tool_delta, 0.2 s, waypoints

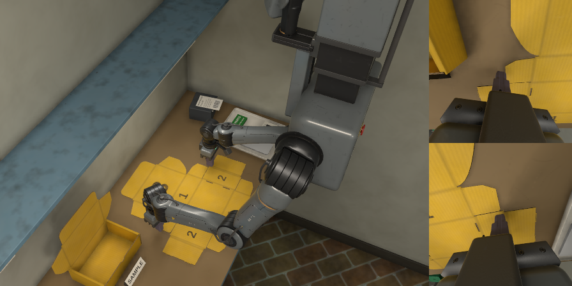R 7 1564 1298, 0 100 0, 41 0 91, 0. L -187 1562 973, 0 100 0, 62 0 79, 0. Base. Camera 1603, 1 74 67, 100 -2 0

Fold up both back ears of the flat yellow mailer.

R525520503500500490500 L493498503500500490501
